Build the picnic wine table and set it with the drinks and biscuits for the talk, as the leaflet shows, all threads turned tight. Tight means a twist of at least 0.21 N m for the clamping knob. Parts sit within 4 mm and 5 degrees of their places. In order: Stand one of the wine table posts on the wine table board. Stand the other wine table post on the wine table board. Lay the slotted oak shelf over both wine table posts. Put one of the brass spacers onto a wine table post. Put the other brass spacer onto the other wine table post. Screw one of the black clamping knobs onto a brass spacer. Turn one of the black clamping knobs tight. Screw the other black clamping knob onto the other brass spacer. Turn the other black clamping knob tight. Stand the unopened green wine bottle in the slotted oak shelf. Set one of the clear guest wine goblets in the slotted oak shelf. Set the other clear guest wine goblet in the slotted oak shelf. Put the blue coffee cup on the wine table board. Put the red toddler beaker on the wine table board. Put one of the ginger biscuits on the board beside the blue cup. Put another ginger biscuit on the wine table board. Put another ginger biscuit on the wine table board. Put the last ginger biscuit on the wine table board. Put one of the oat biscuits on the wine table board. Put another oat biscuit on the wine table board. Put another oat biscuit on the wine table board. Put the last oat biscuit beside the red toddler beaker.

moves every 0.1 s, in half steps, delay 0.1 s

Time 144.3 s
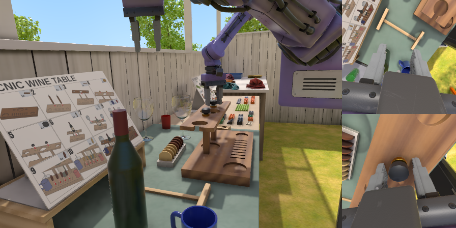C514 R543550490500600500593500537044e602443518 L485494404500598521600500498042e516473321

R500500500500364500500
R500500500500364500500e510554549
R500500500500366500500
R500500500500366500500e510552540
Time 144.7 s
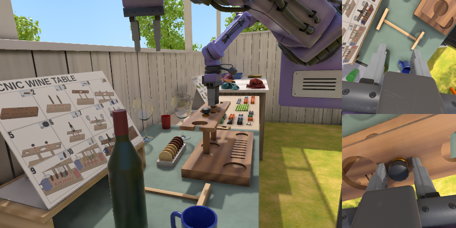C514 R543550490500600500530500596044e604453528 L485494404500598521600500498042e516473321

R501500502500366500500
R501500502500366500500
R500500500498366501500e508546528
R500500500498366501500
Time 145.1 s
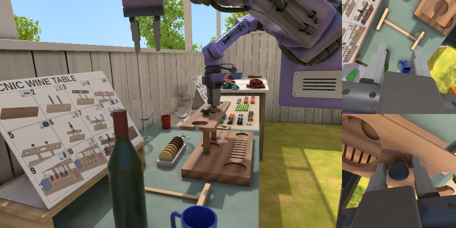C514 R543550490500600500454500589044e606461534 L485494404500598521600500498042e516473321

R500500500500364500500e506548524
R500500500501364502500
R500500500500364500500
R500500500500366500500e504540516
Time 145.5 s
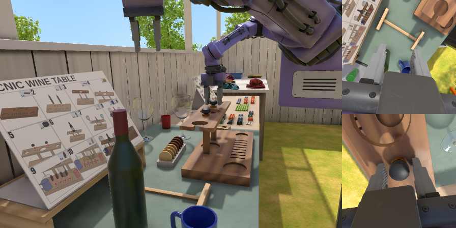C514 R543550490500600500405500530044e607468537 L485494404500598521600500498042e516473321

R500500500500366500500
R500500500498366501500
R500500500498364501500e505538513
R501500502498364501500
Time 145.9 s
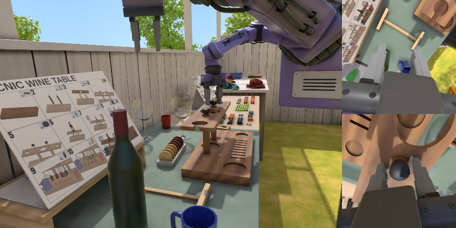C514 R543550490500600500411500454044e607474539 L485494404500598521600500498042e516473321

R501500502501364502500
R500500500501366502500e505534509
R500500500500366500500
R500500500500366500500
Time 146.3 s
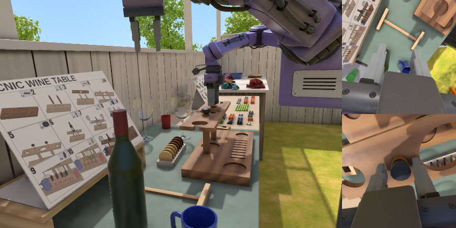C514 R543550490500600500470500405044e608480541 L485494404500598521600500498042e516473321

R500500500500364500500e504536507
R500500500498364501500
R502500499500366500500
R500500500500392500500
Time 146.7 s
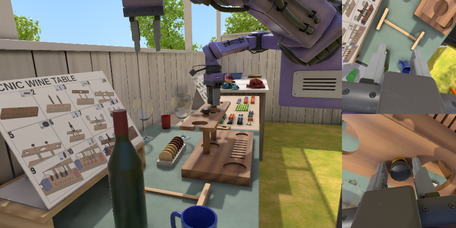C514 R543550490500600500546500411044e608485542 L485494404500598521600500498042e516472321

R500500500500434500500
hold
hold
hold
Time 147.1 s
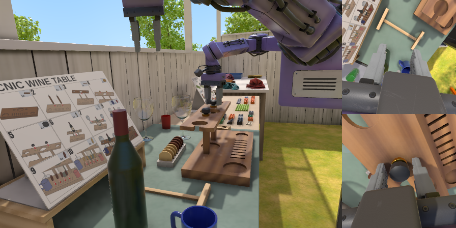C514 R543550490500600500576500435044e608487542 L485494404500598521600500498042e516472321

hold
R500500500500500500460
R500500500500500500460
R500500500500500500469
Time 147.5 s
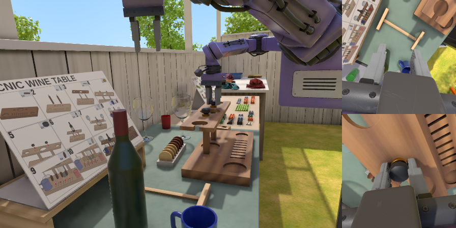C514 R543550490500600500576500435031e608487542 L485494404500598521600500498042e516472321

hold
R500500500500512500500e504506503
R500500500500550500500
R500502500500592500500
R500502500500624500500e498474496
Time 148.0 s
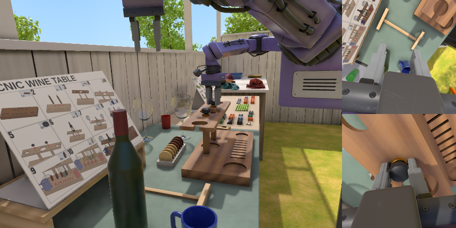C514 R543550490500600500566500425031e608487542 L485494404500598521600500498042e516473321

R500502500500636500500
R500502500500640500500e497472495
R500502500500640500500
R500502500500640500500e496470493
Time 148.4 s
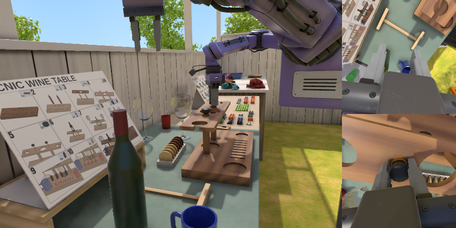C514 R543550490500600500484500401031e608481541 L485494403500598521600500498042e516473321

R500502500500640500500
R499502503500640500500
R499502503500640500500e498468492
R499502503500640500500
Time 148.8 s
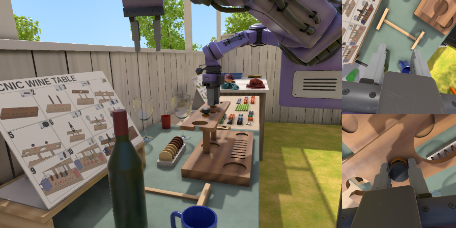C514 R543550490500600501424500435031e607476540 L485494403500598521600500498042e516473321

R499502503498640501500
R501502502498640501500e498464488
R501502502498640501500
R501502502500640500500e497464486
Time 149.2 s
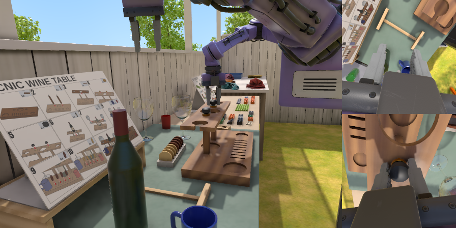C514 R543550490500600500402500521031e606468537 L485494403500598521600500498042e516472321

R502502504499640498500
R502502504499640498500e496458480
R502502504499640498500e495458478
R501502502499640498500
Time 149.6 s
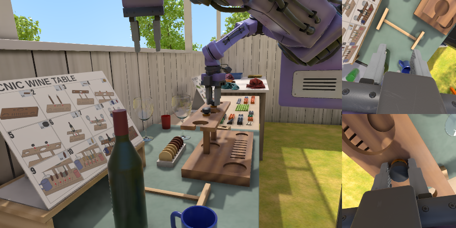C514 R542550490500600500448499585031e606461534 L485494403500598521600500498042e516472321

R503502501499640498500e491456471
R503502501499640498500
R503502501499640498500e492454464
R503502501499640498500
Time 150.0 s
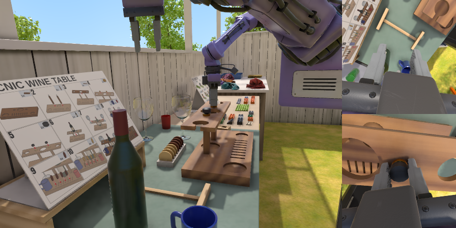C514 R542550490500600501516500599031e605455530 L485494404500598521600500498042e516472321

R502502499499640498500e490452456
R502502499500640500500
R502502499500640500500e486452448
R502502499500640500500
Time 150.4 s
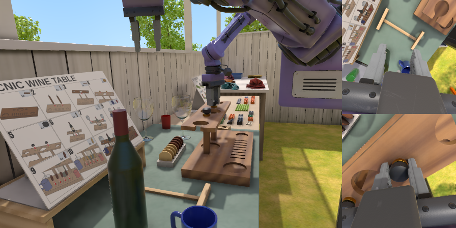C514 R543550490500600500588500548031e602444520 L485494404500598521600500498042e516472321

R500502500500638500500e485456438
R500502500499638498500
R499502498499638498500
R501502497501640497500e476456400
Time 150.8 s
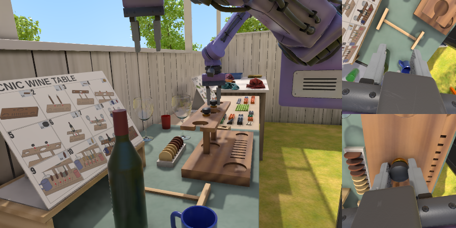C514 R543550490500600499595500470031e600437509 L485494404500598521600500498042e516472321

R502502499501630497500e473458383
R500502500502590499500
R500502500502548499500
hold
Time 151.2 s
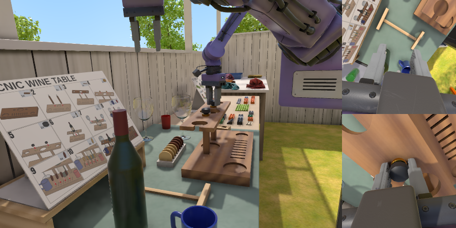C514 R543550490500600500562500422031e597431494 L485494403500598521600500498042e516472321

hold
hold
R500502500500498500513
hold
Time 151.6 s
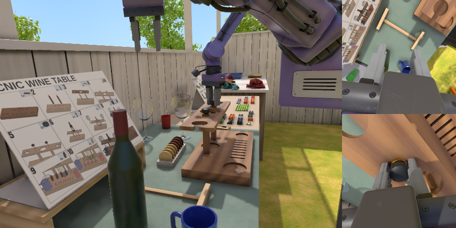C514 R543550490500600500560500420031e597431493 L485494403500598521600500498042e516472321

hold
hold
hold
R500500500500472500500
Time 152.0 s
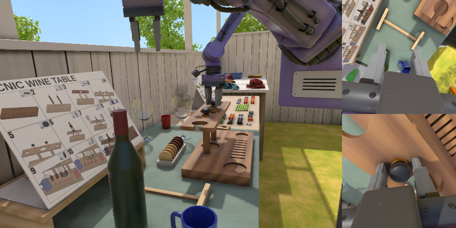C514 R543551490500600500560500420044e597431493 L485494404500598521600500498042e516473321

R500500500500430500500
R500500500500392500500
R501498502500372500500e514522568
R501498502500366500500
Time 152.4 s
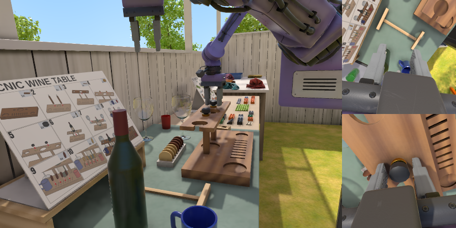C514 R543551490500600500587500451044e597433497 L485494403500598521600500498042e516473321

R500500500500366500500e516534577
R500500500500366500500
R500500500498366501500
R498498501498366501500e517544570
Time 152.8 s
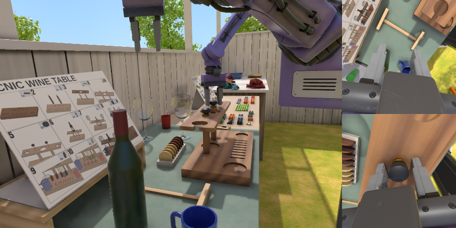C514 R543551490501600500596499527044e600438510 L485494404500598521600500498042e516473321

R500500500498366501500
R500500500501366502500e513550563
R501500502501366502500
R500500500500364500500
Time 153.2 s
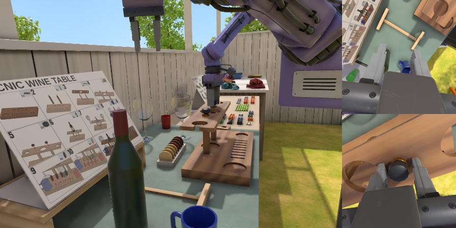C514 R543550490500600500541500591044e603447523 L485494404500598521600500498042e516472321

R500500500500364500500e511552546
R500500500500366500500
R500500500500366500500e512552539
R501500502500366500500
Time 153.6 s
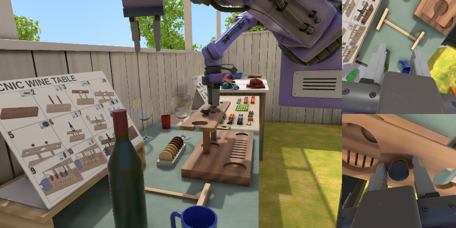C514 R543550490500600500464500593044e605456530 L485494404500598521600500498042e516472321

R500500500500366500500
R500500500498366501500e508546528
R500500500498366501500
R500500500500364500500e507546526
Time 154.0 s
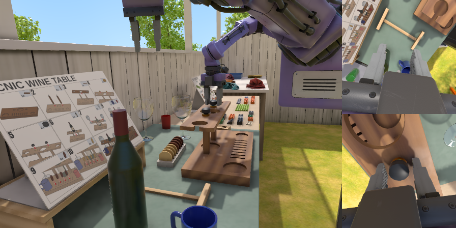C514 R543550490500600500409500541044e606463535 L485494403500598521600500498042e516473321

R501500502501364502500
R500500500500364500500
R500500500500366500500e504542516
R500500500500366500500
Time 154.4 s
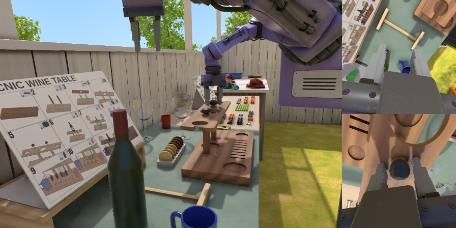C514 R543550490500600500407500464044e607470538 L485494404500598521600500498042e516472321

R500500500498366501500
R500500500498364501500e507536512
R502500499498364501500
R500500500500364500500
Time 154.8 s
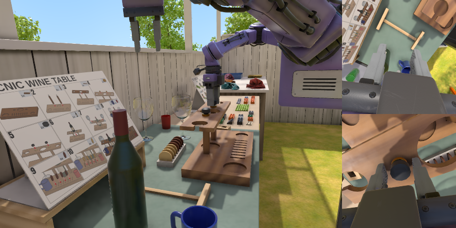C514 R543550490500600500451500413044e607475540 L485494404500598521600500498042e516472321

R500500500501366502500e501532506
R500500500501366502500
R500500500500366500500e505538509
R501500502500392500500
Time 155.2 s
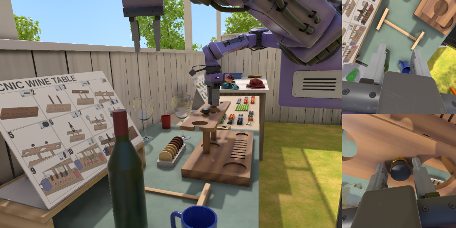C514 R543550490500600500536500407044e608481541 L485494404500598521600500498042e516472321

R500500500500434500500
hold
hold
hold
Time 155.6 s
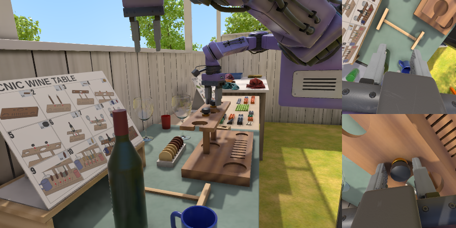C514 R543550490500600500561500421044e608484542 L485494404500598521600500498042e516472321

hold
R500500500500500500460
R500500500500500500460
R500500500500500500469
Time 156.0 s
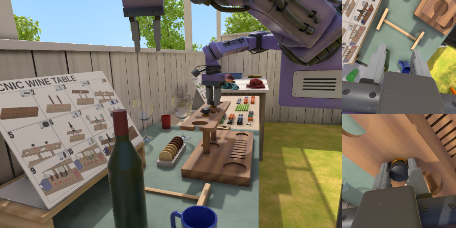C514 R543550490500600500561500421031e608484542 L485494404500598521600500498042e516472321

hold
R500500500500510500500
R500500500500548500500
R500502500500590500500e498480496
R500502500500620500500
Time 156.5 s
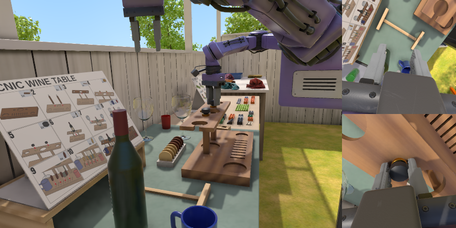C514 R543550490500600500542500409031e608482541 L485494404500598521600500498042e516472321

R500502500500632500500e500470496
R500502500500634500500
R501502502498636501500e498472492
R501502502498636501500
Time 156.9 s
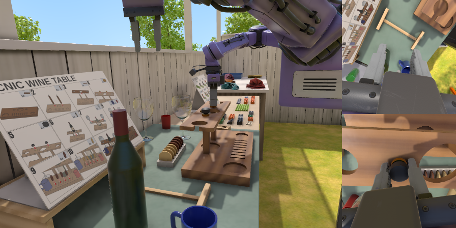C514 R543550490500600501477501403031e607478540 L485494403500598521600500498042e516473321

R501502502498636501500e501472493
R501502502498634501500
R499502503497634499500
R499502503499636498500e499464489
